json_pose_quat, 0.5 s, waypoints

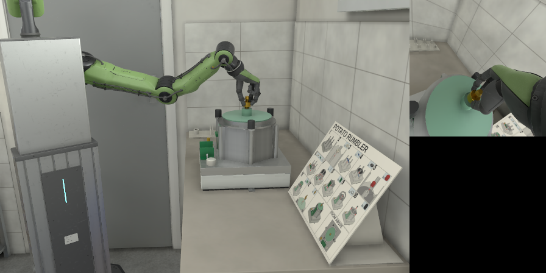R -318 -678 1059, 0 -4 -100, -7 -100 4, 18, tips 15 29 124, 29 63 125, 5 60 125, -10 43 56. Base. Camera -1410 222 1360, 80 -52 -30, -54 -84 -2
{"arm": {"position": [-0.318, -0.678, 1.059], "rotation": [0.021, 0.999, -0.036, 0.001], "gripper": 0.018, "thumb": [0.015, 0.029, 0.124], "index": [0.029, 0.063, 0.125], "middle": [0.005, 0.060, 0.125], "ring": [-0.010, 0.043, 0.056]}, "base": [0.000, 0.000, 0.000]}

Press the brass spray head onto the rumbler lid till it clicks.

{"arm": {"position": [-0.319, -0.679, 1.044], "rotation": [0.021, 0.999, -0.028, 0.001], "gripper": 0.004, "thumb": [0.021, 0.069, 0.105], "index": [0.020, 0.038, 0.114], "middle": [0.005, 0.044, 0.117]}}
